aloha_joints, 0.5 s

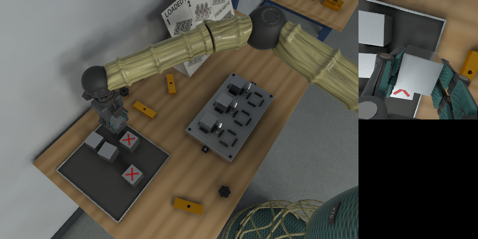R joints 98 12 74 68 -78 -80 59, 893 63 77, 0 0 -100, -10 -100 0, 50. Torso joints 625. Base. Camera 497 289 855, 24 -40 -88, -84 -55 2
[1.702, 0.214, 1.297, 1.188, -1.361, -1.396, 1.033, 0.45, 0.625, 0.000, 0.000, 0.000]

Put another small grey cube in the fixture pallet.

[1.790, 0.487, 1.290, 1.589, -1.378, -1.397, 1.145, 0.34, 0.623, 0.000, 0.000, 0.000]
